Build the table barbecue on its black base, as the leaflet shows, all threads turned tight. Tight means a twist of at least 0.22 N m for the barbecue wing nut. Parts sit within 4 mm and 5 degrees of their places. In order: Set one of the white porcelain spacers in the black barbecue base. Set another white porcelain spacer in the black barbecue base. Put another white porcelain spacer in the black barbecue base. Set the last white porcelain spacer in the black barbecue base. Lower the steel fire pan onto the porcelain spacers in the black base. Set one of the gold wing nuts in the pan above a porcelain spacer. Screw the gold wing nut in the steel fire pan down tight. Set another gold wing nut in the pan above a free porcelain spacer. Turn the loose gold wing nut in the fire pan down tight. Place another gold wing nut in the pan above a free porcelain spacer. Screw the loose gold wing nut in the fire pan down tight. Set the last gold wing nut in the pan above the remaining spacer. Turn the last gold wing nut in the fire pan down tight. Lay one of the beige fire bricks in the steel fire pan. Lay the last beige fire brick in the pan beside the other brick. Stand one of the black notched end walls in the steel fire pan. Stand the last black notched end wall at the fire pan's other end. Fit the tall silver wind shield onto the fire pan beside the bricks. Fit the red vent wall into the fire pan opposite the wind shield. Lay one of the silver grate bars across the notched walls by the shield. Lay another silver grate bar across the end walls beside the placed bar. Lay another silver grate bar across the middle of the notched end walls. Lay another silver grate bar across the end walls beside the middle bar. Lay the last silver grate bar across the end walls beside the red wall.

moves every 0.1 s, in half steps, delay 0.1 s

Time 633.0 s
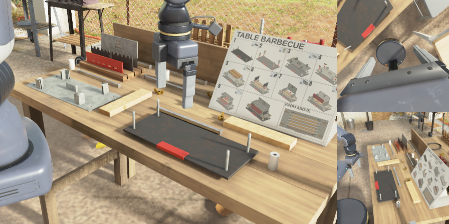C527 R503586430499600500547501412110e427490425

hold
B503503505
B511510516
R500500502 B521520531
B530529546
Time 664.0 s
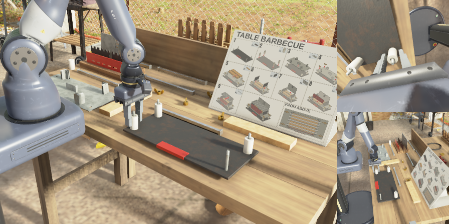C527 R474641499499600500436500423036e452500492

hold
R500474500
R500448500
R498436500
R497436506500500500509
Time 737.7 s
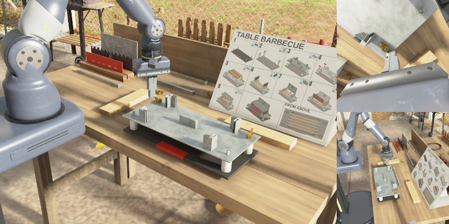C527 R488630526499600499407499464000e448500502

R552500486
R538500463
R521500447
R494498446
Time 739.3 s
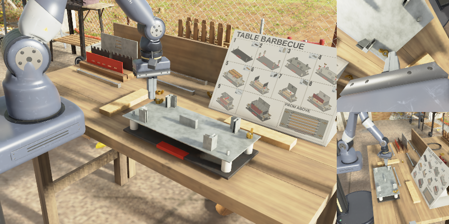C527 R487628521499600500407499464000e446499499

R532490502500498500540
R526498501500498502540
R515500499500500500540
R504500499500500500537
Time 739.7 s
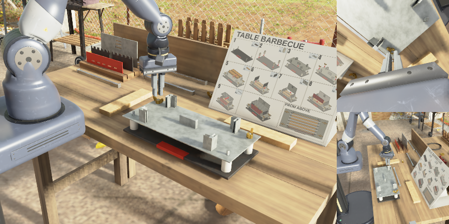C527 R492626521499600500407499463013e447499499

hold
hold
hold
hold
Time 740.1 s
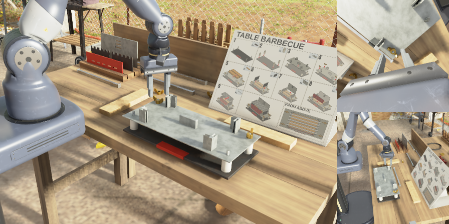C527 R492626521499600500407499463046e448499499

hold
R500514498502508498500
R500528498502516498500
R498530500500516500500
R498524500500512500500
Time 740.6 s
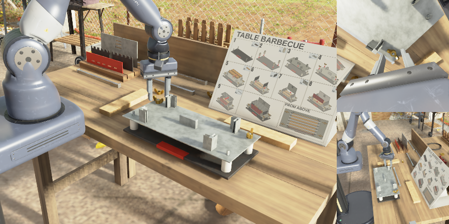C527 R492630521499600501405500470046e450500500

R500512500500508500500
hold
hold
R498498498500498500460
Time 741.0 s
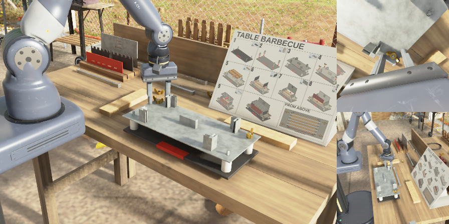C527 R492633521499600500403499475046e452502501

R500500498500498500460
R500500498500500500460
R500498500500500500467
R498498500
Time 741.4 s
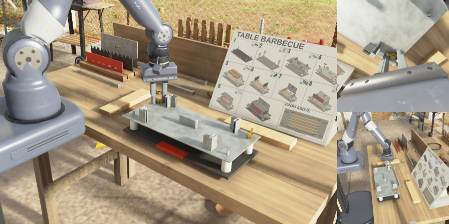C527 R492633521499600500403499474020e452502501

R500498500500500498500
R500498500500506498500
R500498500500532500500
R500498500500560500500
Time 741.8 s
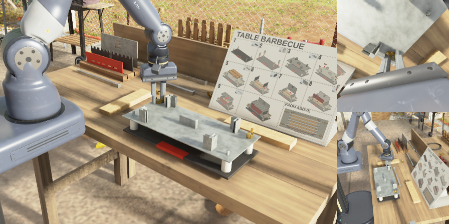C527 R492633521499600500402500479016e452502501

R500498500500572500500
R502498500500574500500
R502498500500574500500
R502498500500570498500
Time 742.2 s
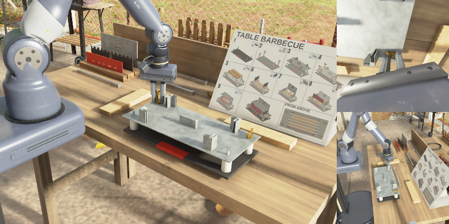C527 R492633521499600500405499531016e452502501

R502498500500544498500
hold
R500498498502506500500
hold
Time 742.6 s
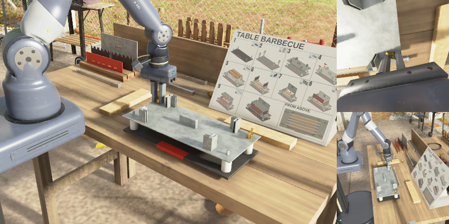C527 R492633521499600500415500553017e452502501

hold
R500498500500532500500
R500498500500554500500
R500498498500542500500
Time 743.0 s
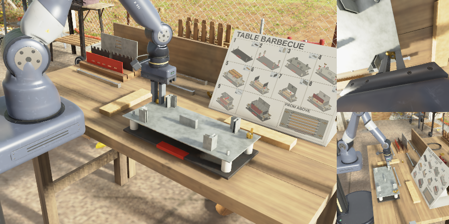C527 R492633521499600500424499565017e452502501

hold
hold
R502498500500506498522
hold
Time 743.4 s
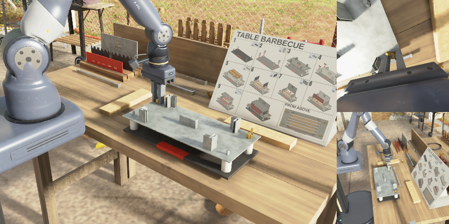C527 R492633521499600500431499572018e452502501

hold
R498500498
hold
hold
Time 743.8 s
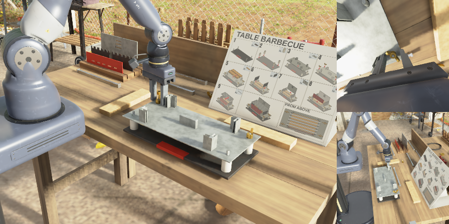C527 R493633521500600500433500574040e452502501

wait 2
R498474500
R500448500
R500432500500498500500
R499432506500494502490
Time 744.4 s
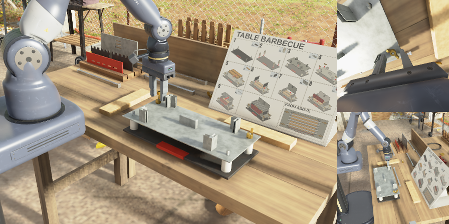C527 R492627521500600500433500574040e448499499

R498448522500478500500
R498470540500460500500
R501488559500442500500
R500500571500430500500
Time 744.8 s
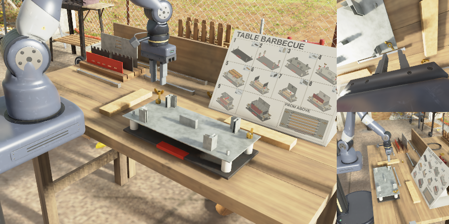C527 R492616526500600500421500562030e441496498

R500508575500426500500
R499514577500426500500
R499518577500426500500
R500522575502426500500
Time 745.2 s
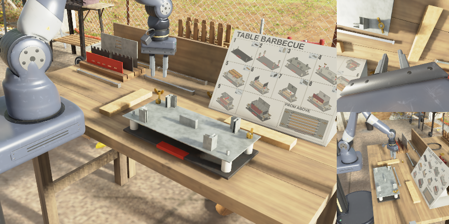C527 R492618543500600500401500511030e443499506

R500526575502426500500
R500530575500426500500
R499534577500424500500
R500538575502426500500
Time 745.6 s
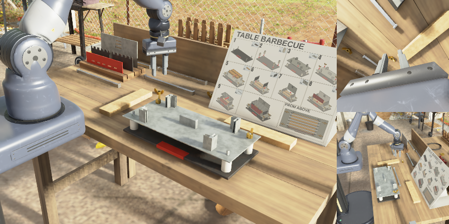C527 R492623558500600500408500462030e447506517

R499544567502432500500
R499548555500444498500
R499544536500464498500
R499536516502484500500
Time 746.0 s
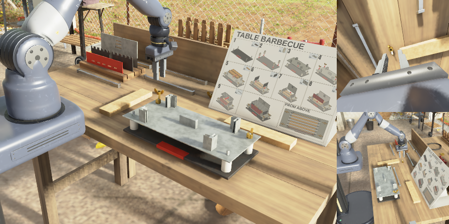C527 R492634575500600500444499417030e451516529

R499520504502494500500
hold
hold
hold
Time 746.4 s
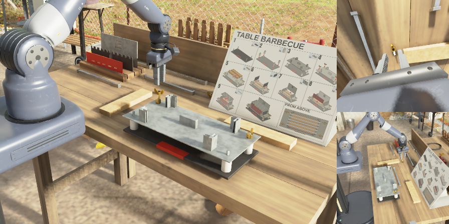C527 R492639577500600500451500413030e452520532

hold
R501498496
hold
hold
R498498498
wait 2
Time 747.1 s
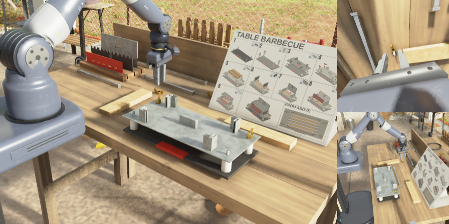C527 R492639577500600500450500413030e452520531

R498512498
R498528498500502500500
R498538498
R498538500
R498534500
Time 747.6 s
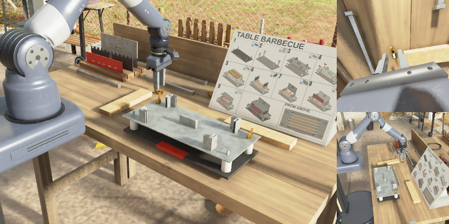C527 R492644577499600500450500414030e454522533

R500524498500500500500
R500512498
hold
R498500498
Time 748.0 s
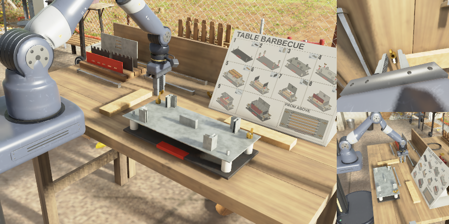C527 R492650577499600500450499414030e456526535

R498498498500500500470
hold
hold
hold
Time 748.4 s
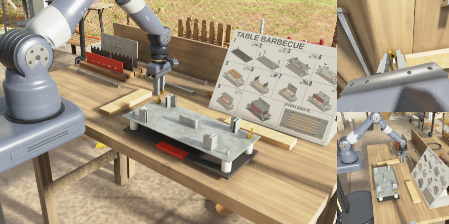C527 R491650577499600500450499414018e456526535

hold
hold
R498476498
R499452496500498500500
R495444483500486500500
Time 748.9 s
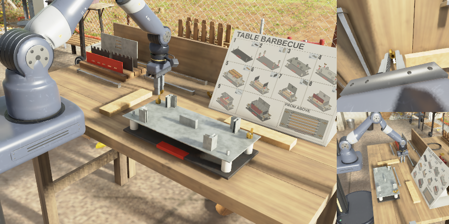C527 R491648577499600500450499414017e455525535

R492450466500474500500
R488450445500456500500
R484452428500440500500
R480458417500430502500
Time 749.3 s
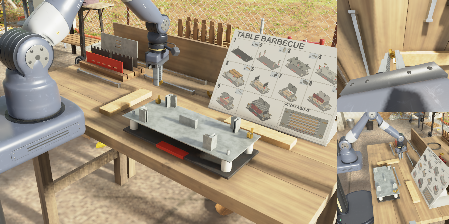C527 R490637570500600500469500405017e451515527

R478462412500426502500
R479466410500426500500
R479470410498426500500
R479472410498426500500
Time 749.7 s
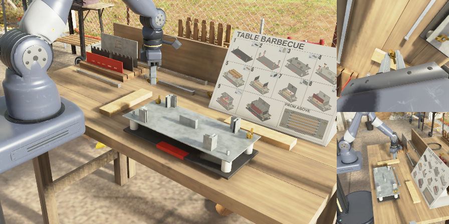C527 R486628552499600501522501403017e446504514

R480474413500426500500
R479476410500424500500
R479480410498424500500
R479482410498424500500
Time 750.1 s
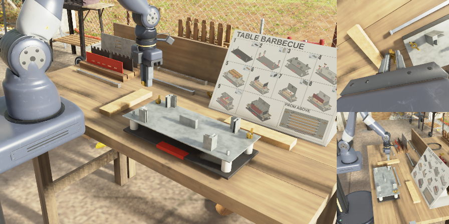C527 R481622532499600501571501430017e440496502

R478486412498424500500
R478490412500426500500
R480496415500428500500
R484504426498436500500
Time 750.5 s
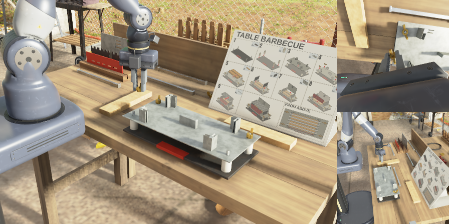C527 R477619513499600501598501479017e433491491

R486512438498446500500
R491522462498466500500
R497526483498484500500
R499518494
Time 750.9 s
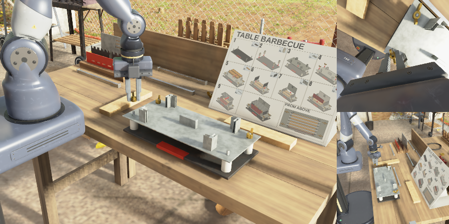C527 R474622499499600500598501518017e432491486

hold
hold
hold
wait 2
R502500502
